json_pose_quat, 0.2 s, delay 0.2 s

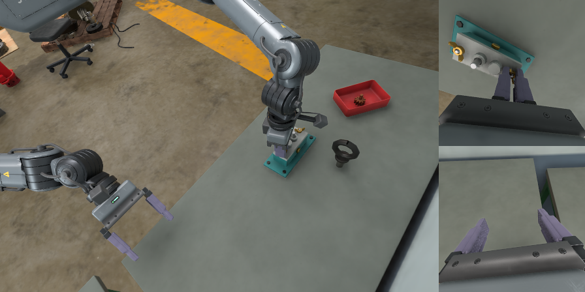R 524 -244 953, 79 0 -62, 10 -99 12, 94. L 601 145 873, 0 0 -100, 29 -96 0, 12. Base. Camera 818 -193 1456, -51 34 -79, 73 65 -20
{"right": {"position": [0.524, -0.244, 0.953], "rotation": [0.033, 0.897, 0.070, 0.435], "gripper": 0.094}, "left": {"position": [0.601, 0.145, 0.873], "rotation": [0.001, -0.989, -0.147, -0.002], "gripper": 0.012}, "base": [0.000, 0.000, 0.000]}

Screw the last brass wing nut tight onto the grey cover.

{"right": {"position": [0.524, -0.244, 0.954]}, "left": {"position": [0.601, 0.144, 0.873], "rotation": [0.001, -0.999, -0.049, -0.002], "gripper": 0.000}}
